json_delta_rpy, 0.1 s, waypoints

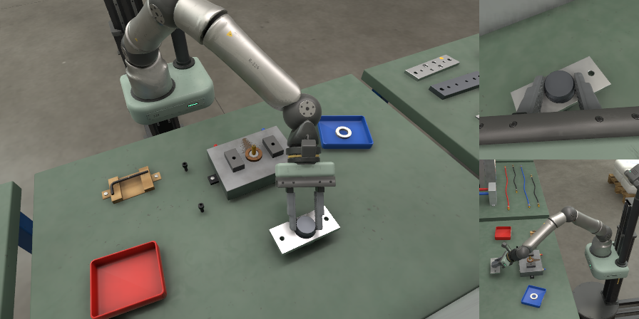R 791 179 914, 74 -31 -59, -39 -92 0, 40. Camera 990 -27 1443, -59 22 -77, 39 92 -4

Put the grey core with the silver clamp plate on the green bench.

{"arm": {"position": {"x": 4.2, "y": 1.7, "z": -2.0}, "rotation": {"roll": 0.3, "pitch": -0.6, "yaw": 0.1}, "grip": 0.00}}
